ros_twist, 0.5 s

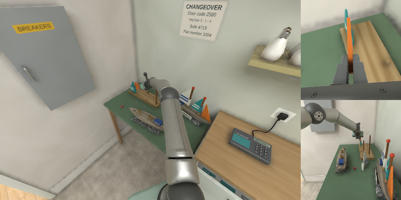R 893 -85 982, 74 25 -63, 32 -95 0, 7. Head -19 41. Camera 12 123 1608, 71 -24 -66, -32 -95 0

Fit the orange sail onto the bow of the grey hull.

twist: {linear: {x: -0.052, y: 0.011, z: 0.014}, angular: {x: -0.55, y: -0.12, z: 0.50}}
gripper: {position: 0.000}
head: {pan: 0.00, tilt: 0.00}
